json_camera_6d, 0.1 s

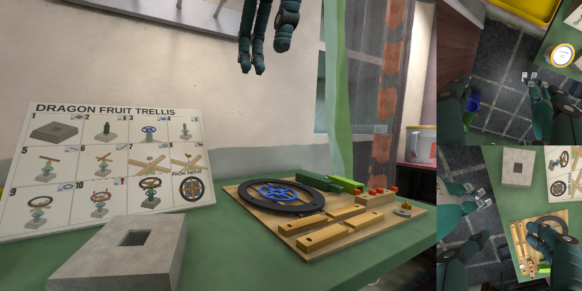R 62 -124 217, -4 99 14, -20 -14 97, 60, tips 0 -41 146, 12 36 147, -12 36 147. L -535 -189 -125, 0 99 11, 76 -7 64, 126, tips 0 75 145, 12 -74 147, -12 -74 147. Base. Head -40 6. Camera 228, 0 -99 -10
{"right": {"position": [0.062, -0.124, 0.217], "rotation": [-0.980, -0.012, -0.200, -0.196, -0.141, 0.970], "gripper": 0.060, "thumb": [0.000, -0.041, 0.146], "index": [0.012, 0.036, 0.147], "middle": [-0.012, 0.036, 0.147]}, "left": {"position": [-0.535, -0.189, -0.125], "rotation": [-0.644, -0.080, 0.761, 0.765, -0.069, 0.640], "gripper": 0.126, "thumb": [0.000, 0.075, 0.145], "index": [0.012, -0.074, 0.147], "middle": [-0.012, -0.074, 0.147]}, "base": [0.000, 0.000, 0.000], "head": [-0.700, 0.105]}

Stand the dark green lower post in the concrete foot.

{"right": {"position": [0.090, -0.107, 0.251], "rotation": [-0.979, -0.063, 0.196, 0.203, -0.123, 0.971], "gripper": 0.044, "thumb": [0.000, -0.030, 0.144], "index": [0.012, 0.025, 0.145], "middle": [-0.012, 0.025, 0.145]}, "left": {"position": [-0.535, -0.189, -0.125], "rotation": [-0.644, -0.080, 0.761, 0.765, -0.069, 0.640], "gripper": 0.126, "thumb": [0.000, 0.075, 0.145], "index": [0.012, -0.074, 0.147], "middle": [-0.012, -0.074, 0.147]}, "base": [0.000, 0.000, 0.000], "head": [-0.699, 0.105]}
